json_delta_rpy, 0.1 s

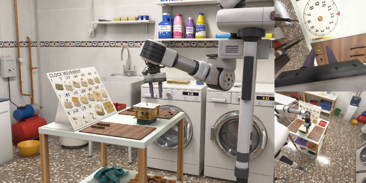R 579 -98 119, -10 1 -99, 99 -3 -10, 36. Base. Camera 53 1456 403, 37 -91 -16, -93 -38 0

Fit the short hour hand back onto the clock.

{"arm": {"position": {"x": -6.2, "y": -21.5, "z": -13.8}, "rotation": {"roll": -0.1, "pitch": -1.0, "yaw": -0.1}, "grip": 0.22}}
